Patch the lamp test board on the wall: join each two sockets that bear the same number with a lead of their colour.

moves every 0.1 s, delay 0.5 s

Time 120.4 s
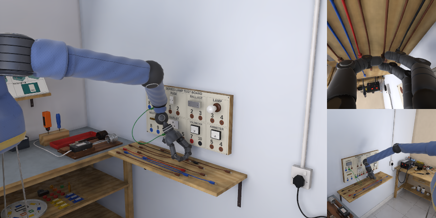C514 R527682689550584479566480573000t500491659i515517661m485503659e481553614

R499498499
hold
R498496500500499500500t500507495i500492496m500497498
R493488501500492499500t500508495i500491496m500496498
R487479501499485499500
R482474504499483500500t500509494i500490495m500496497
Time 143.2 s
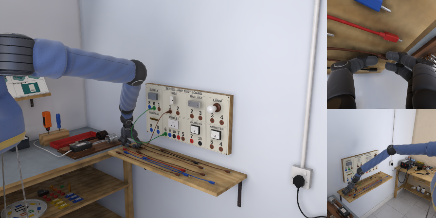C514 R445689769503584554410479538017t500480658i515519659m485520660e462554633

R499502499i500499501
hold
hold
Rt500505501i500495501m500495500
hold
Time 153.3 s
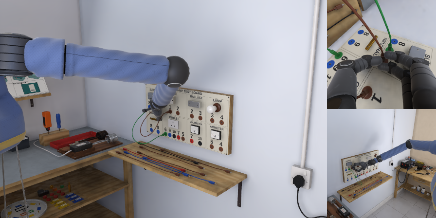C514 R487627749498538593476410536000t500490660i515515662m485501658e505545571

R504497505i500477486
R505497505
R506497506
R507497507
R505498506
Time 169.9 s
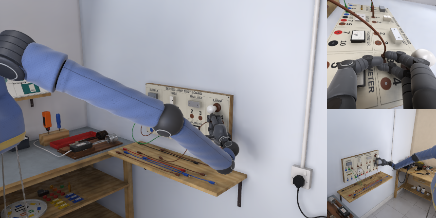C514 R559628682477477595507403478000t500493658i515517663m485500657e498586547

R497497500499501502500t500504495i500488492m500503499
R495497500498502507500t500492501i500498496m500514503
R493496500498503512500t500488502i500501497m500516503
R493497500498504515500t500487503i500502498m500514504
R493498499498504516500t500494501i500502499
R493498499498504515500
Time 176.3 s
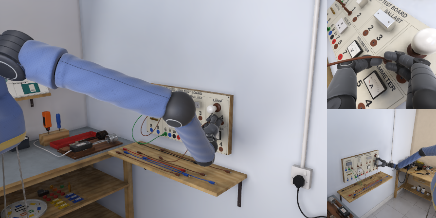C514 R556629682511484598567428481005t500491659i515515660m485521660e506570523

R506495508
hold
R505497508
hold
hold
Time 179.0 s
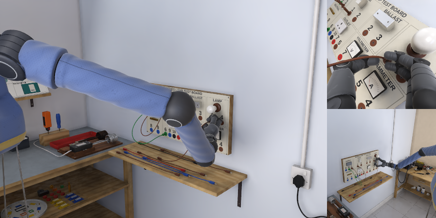C514 R557629682511484598568429481011t500484659i515515660m485519661e506570523

Rt500504500m500499500
Rt500504500m500499500
R499497502t500504500m500499500
R501495504t500501498i500498499m500497499
R503495506t500502497i500497499m500496499
R505495507i500497499
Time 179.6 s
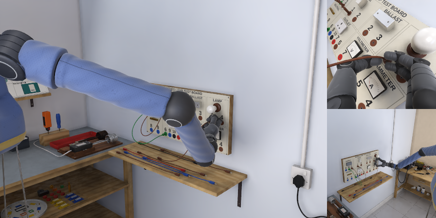C514 R556629682511484598568429481004t500491659i515515660m485519660e506570523

R506495508t500504497i500497500m500497500
R507495510t500505498
R507496510t500504499i500500501m500500501
hold
R506497509
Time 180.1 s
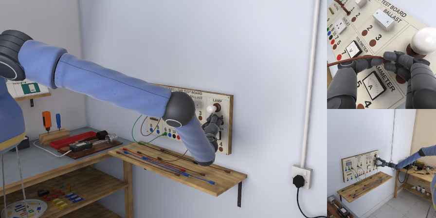C514 R557628683511484598568429481001t500491658i515513658m485517658e506570524

hold
hold
R501498504t500504500i500501503
R498498500t500499501i500503504m500501502
R498498498t500493501i500505503m500501502
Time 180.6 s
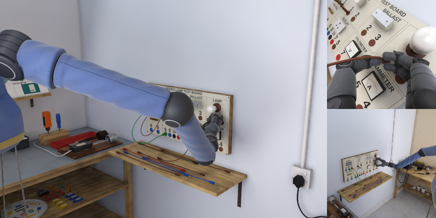C514 R557628683511484598568429481001t500490657i515511656m485516658e506571525

R499498497t500491501i500505503
R500499492i500506503
R502499485i500506503
R504501479
R503503474500499499500t500499500i500501500
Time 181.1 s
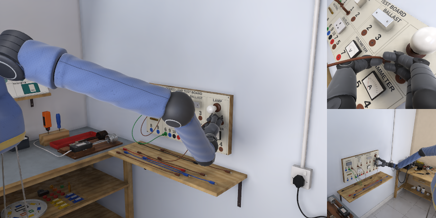C514 R557628683511484598568429481002t500490658i515512657m485517659e506570524

R496502472500496493500i500499500e500501497
R488500471501492487500
R481497475501489484500
R475496478500489484500
R471495481500489484500
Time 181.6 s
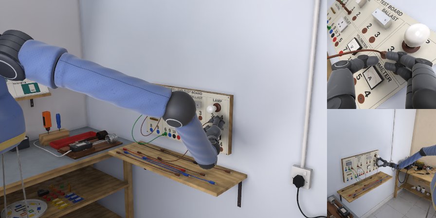C514 R559630676511484598568429481014t500482659i515519660m485517660e506569520

R469495484501488484500
R468495488501488484500
R467496491500488484500
R467496494500488483500
R466496496501488483500
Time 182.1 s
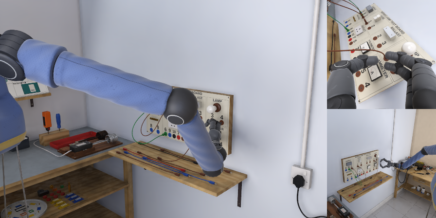C514 R550630662492484598550414490014t500481659i515518660m485517660e507565515

R465498499501489484500
R466499501500489484500
R466499504500488484500e503490506
R466501508500488484500e504488511
R468503512500488484500e504489511
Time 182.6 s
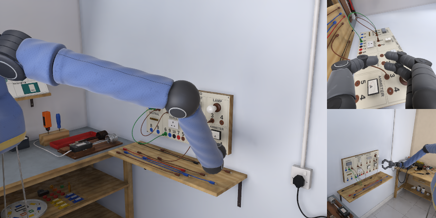C514 R534629656470489595526403497014t500481659i515518660m485517660e508559511

R470505514499489484500
R471506516499489484500
R473507518500489483500
R476509521500489483500
R478511523499489484500
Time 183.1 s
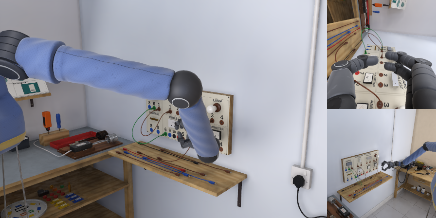C514 R514631658448501585493400497014t500481659i515518660m485517660e510551511

R481512524499489484500
R483512525499489483500e502490539
R485513526499489483500e501488544
R487513527499490483500e500489547
R489515527499490483500
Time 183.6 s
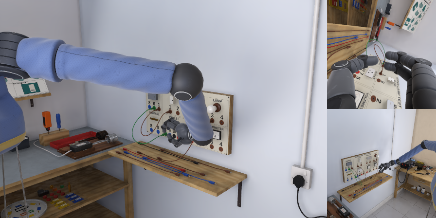C514 R500637668435519574464407492014t500481659i515518660m485517660e512546519

R492515528499490483500
R493515528499490484500
R494516528500490484500e491497548
R495516527500489483500e489498548
R496517526499489483500e487500548
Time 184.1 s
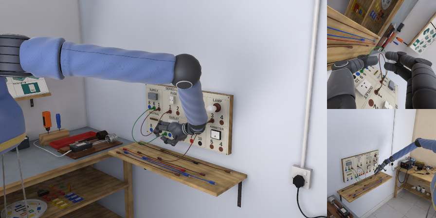C514 R492645681430537561442420483014t500481659i515518660m485517660e512540539

R498517527499490483500e486503547
R499518526500490483500e484503546
R500518526500490483500e482505546
R500519524500490483500e481505546
R499518517500490483500e483504538
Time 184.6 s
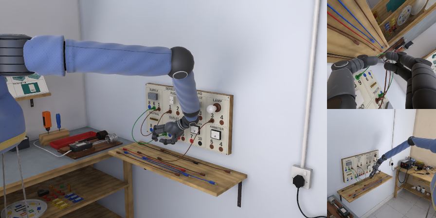C514 R489656698435560546424443467014t500481659i515518660m485517660e509536564

R500513510500491484500e487505526
R499506504500495490500
hold
hold
R499498499
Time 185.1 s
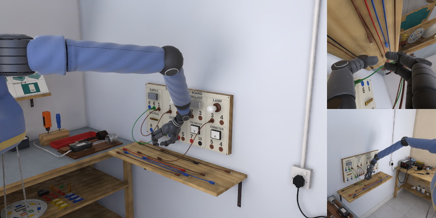C514 R490668712448578535419468451014t500481659i515518660m485517660e500536587

hold
hold
R498499500
hold
hold
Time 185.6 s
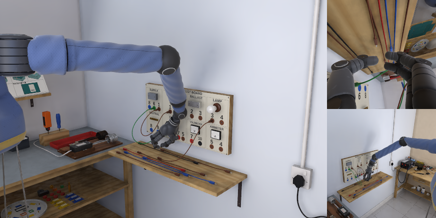C514 R490671714456584532419478446014t500481659i515518660m485517660e497536593

hold
R500512500499503500500
R501525500499506501500
R502531500499508501500
R503529500499508500500
R501522500500505500500
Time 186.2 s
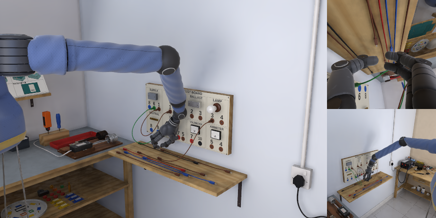C514 R490671714456584532419478446014t500481659i515518660m485517660e497536593

R499514499
R499508499
R498504499
R498501500
hold
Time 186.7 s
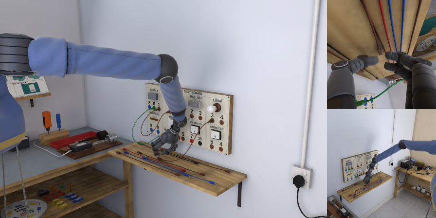C514 R492683715457584534415475454014t500481659i515518660m485517660e495546595

hold
R498499500
R498497500
hold
hold
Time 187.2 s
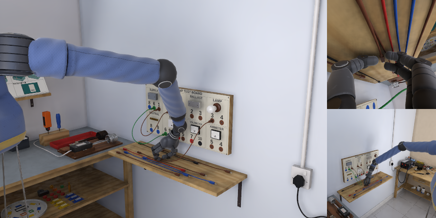C514 R492689715459584536413476456014t500481658i515518660m485517660e494550595

R498499499
R498501499
R498501499
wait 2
Rt500505500i500495500m500495500
hold
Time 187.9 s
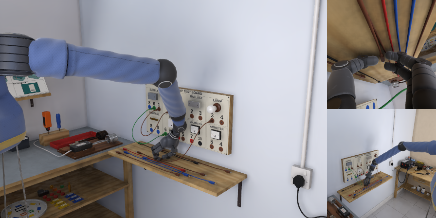C514 R492689715459584536413476457014t500481659i515518660m485517660e494550595

Rt500505500i500499500m500495500
Rt500504500i500501500m500495500
Rt500503500m500495500
Rt500503500m500495500
Rt500504500m500495500
Rt500504500i500501501m500495500
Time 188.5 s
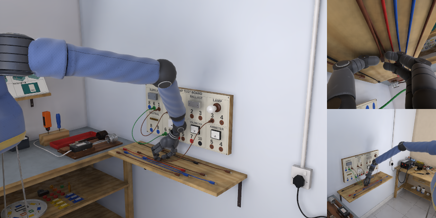C514 R492689715459584536413476456010t500483659i515517660m485515660e494550595

Rt500499500m500499500
Rt500504497i500496499m500496498
R499496499t500509494i500492497m500493495
R499491499t500512492i500489496m500490494
R499483500t500512492
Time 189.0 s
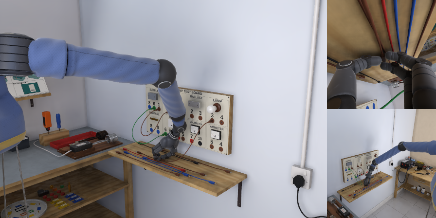C514 R492690715458584535413475456000t500489659i515517659m485507660e494550596

R498476500i500488495
R499478499t500512492
R499488499
hold
hold
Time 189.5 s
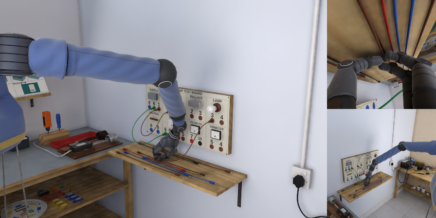C514 R492689715459584536413475457000t500491658i515518660m485502659e494549595

R499498499
hold
R499492495500504498500t500516489i500484493m500490494
R499483490499510494500t500516488i500484492m500489493e510484481
R501476484499514490500t500517488i500483492
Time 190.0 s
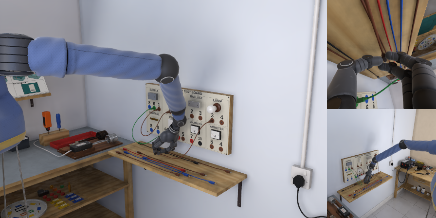C514 R492681715459584536413476457000t500492658i515518660m485502658e496545593

R505475480500516489500i500482491m500489493
R510478479500516490500
R513480480499515491500
R514482480499515490500
R515482481499516489500
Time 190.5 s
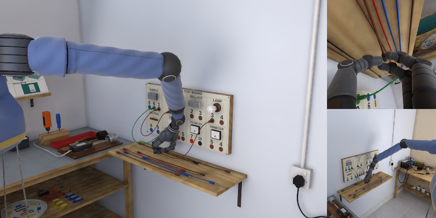C514 R492678713465585538409479463000t500492658i515518660m485501658e499541588

R516482481499516490500
R516481482499515490500e503491491
R517482481499515490500e501490496
R518482483499516489500
R519483485499516489500
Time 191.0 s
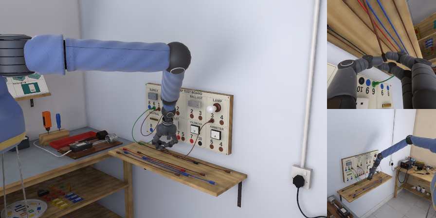C514 R499667702495590544400498493000t500492659i515518660m485501658e507531570

R519482486499516490500
R519482487499516490500
R520481490499516489500
R520480493498516489500
R521479495498517489500e490495532
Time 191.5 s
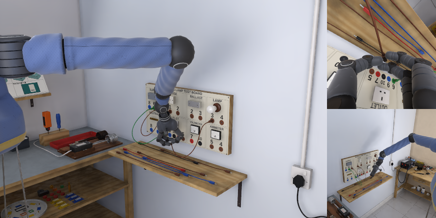C514 R510658692525588541404516523000t500492659i515518660m485501658e509526564

R521479499499517489500
R521479503499517489500
R520480507498517489500
R517481511498517489500
R511486511498513491500
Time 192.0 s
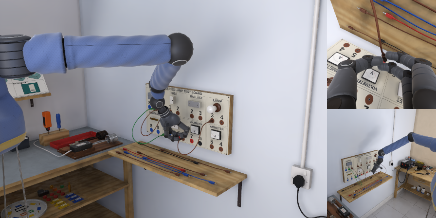C514 R523648686551581529420533550000t500492659i515518660m485501658e508523569

R503492506
hold
R498498498500501499500
hold
hold
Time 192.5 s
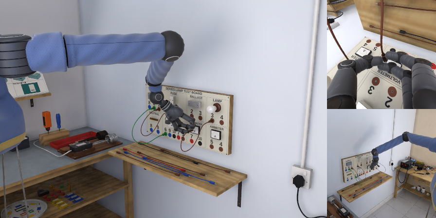C514 R535637688571569509446546571000t500492659i515518660m485501658e500522589

R502487503501502500500
R506476505503503499500e499491502
R507471506504504499500
R506474506504503499500
R506484506502502500500
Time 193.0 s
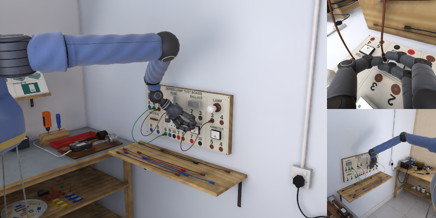C514 R537636689575566505452549573000t500492659i515518660m485501658e497522595

R507493507
R505498507
R503499504
R502498502
R501497501
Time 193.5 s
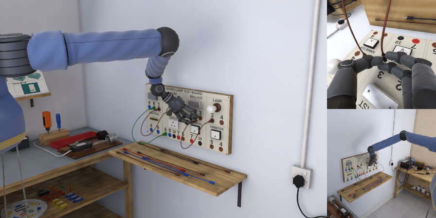C514 R540626692576565504456545578000t500492659i515518660m485501658e497518594

hold
hold
hold
hold
R502498502t500518487i500480490m500488492
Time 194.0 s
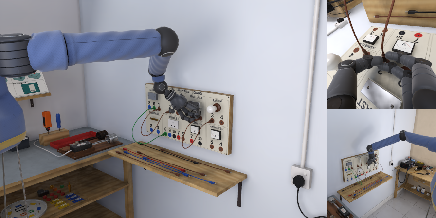C514 R543625695575566504457545578000t500492659i515518661m485501658e496518596

R504498504t500519486i500480489m500487491
R503497504
Ri500479489
R501498501
R501498501
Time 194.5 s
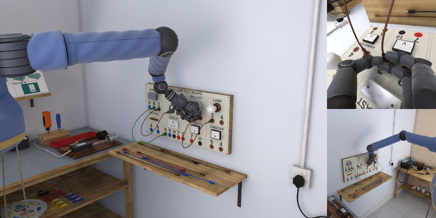C514 R543624695575566504457545578000t500492659i515518661m485501658e496518596

hold
hold
hold
Rt500518486i500480489m500488492
R499498500t500509494i500490495m500494496
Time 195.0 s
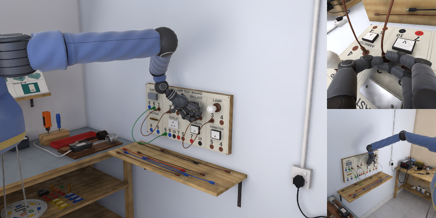C514 R545624696575566504456545578000t500492659i515518661m485500658e495518597

R498499499502501499500t500499500i500499500m500501500
R498500497508500497500t500498500i500502500m500502500
R497501495514498495500t500497500i500504501m500503500
R497501493516498494500t500497499i500505500m500503499e513505473
R497502494517498494500t500491500i500508500m500513500e512506474
R498502498517497494500i500504499m500514501e512508474
R499501498516497494500t500494500i500500499
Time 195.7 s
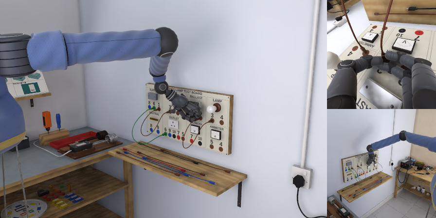C514 R545624697576565506457544579000t500491659i515517660m485501659e496518596

R499501497510498496500i500495499m500506501
R498499498504499499500i500494500
Ri500495500
hold
hold
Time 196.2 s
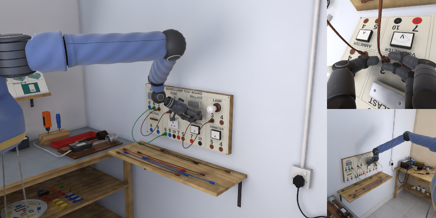C514 R545626695582551527457523588015t500482659i515525660m485514659e503520583

hold
Rt500504500i500495500m500496500
R499498499500499499500
Rt500504500i500495500m500496500
Rt500504500i500501500m500495500
Ri500501500
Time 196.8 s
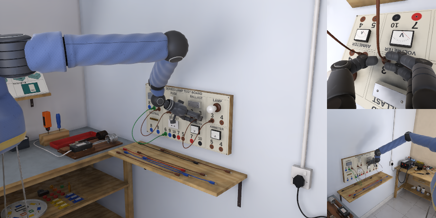C514 R545626695582548531457518588015t500480658i515518660m485518660e504522578

Rt500503500m500495500
Rt500504500m500495500
R498498499t500504500
Rt500499500i500499500m500501500
Rt500505495i500492496m500496497
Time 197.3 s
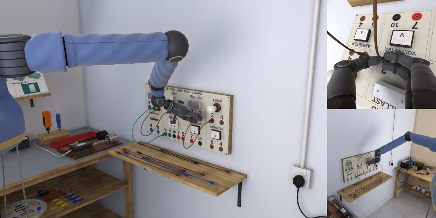C514 R545626695582547531456518588006t500485658i515514660m485513660e505521577

R500497501t500511491i500487493m500491494
R502497503t500509494i500491495m500493496
R502497504
R503498506t500509495i500491496m500496498
R504498507t500511494i500489496m500495497
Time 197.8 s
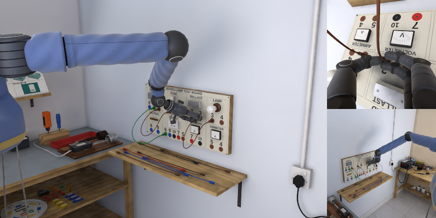C514 R545626695582547531456518588001t500489659i515516660m485508660e505521577

R505498508t500513492i500488495m500493496
R505497506t500515491i500486494m500492495
Rt500516489i500486493
R503496503501501500500t500517489i500485493m500492495
hold
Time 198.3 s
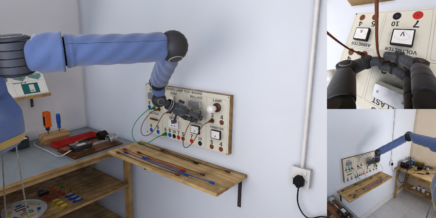C514 R546626696582547531456518588000t500490656i515513658m485503656e504521578

hold
hold
R500497501t500515491i500486494m500493496e499498504
R498497499t500507496i500493497m500497498
R497497499t500499500i500499500m500500499
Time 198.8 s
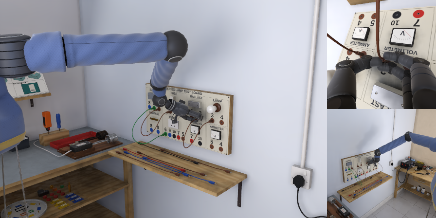C514 R547626697582548531456518588000t500491656i515513657m485500655e504522579

R496495500t500498500i500501500m500502500
R492491500t500497500i500503500m500503500
R487487499t500497500i500504500m500504500
R482481499t500497499i500503499
R478480498t500498500i500502500m500509501
R473479493t500498501i500499501m500510503
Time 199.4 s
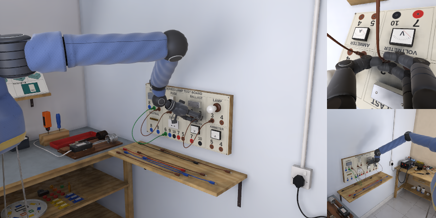C514 R546626696582547531456518588000t500490656i515513658m485501656e504521579

R469479485501501500500t500498502m500509503e500496500
R467478476505505504500t500498502m500505503e501495496
R465478469508508509500i500500501e502488492
R468480462510510511500t500499501m500502501e501474492
R473483457510511511500e502469485
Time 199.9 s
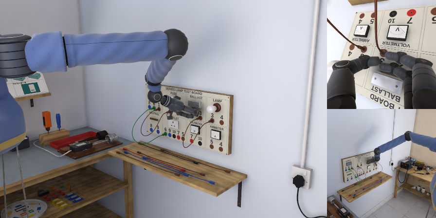C514 R539620696582547531456518588005t500485656i515517658m485507656e504520579

R481490452510511511500t500499500e506481473
R488497449510511512500e510491459
R498505448510511512500e513503446
R507513450510511512500e514516436
R515522456511511512500e512524431
